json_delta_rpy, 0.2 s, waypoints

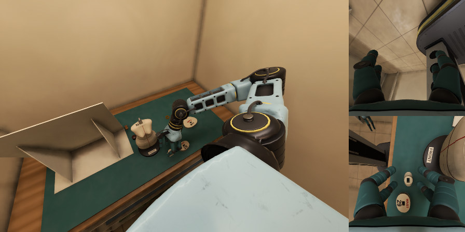R 295 -205 938, -5 41 -91, 99 -10 -10, 43, tips 19 -29 131, 19 29 131, -19 29 131, -19 -29 131. L -79 289 505, -42 -12 -90, 62 -76 -19, 112, tips 19 66 131, 19 -66 131, -19 -66 131, -19 66 131. Base. Head -46 50. Camera 104 -56 1479, 44 -46 -77, -72 -70 0

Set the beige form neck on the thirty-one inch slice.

{"right": {"position": {"x": -0.2, "y": 0.3, "z": -8.3}, "thumb": {"thumb_x": 0.0, "thumb_y": 0.6, "thumb_z": -0.5}, "index": {"index_x": 0.0, "index_y": 0.1, "index_z": 0.1}, "middle": {"middle_x": 0.0, "middle_y": 0.5, "middle_z": 0.1}, "ring": {"ring_x": 0.0, "ring_y": -0.2, "ring_z": 0.1}}, "left": {"position": {"x": -0.1, "y": -0.2, "z": 0.1}, "rotation": {"roll": -0.1, "pitch": 0.1, "yaw": 0.0}}, "base": {"forward": -0.1, "left": -0.2, "turn_left": 0.0}}
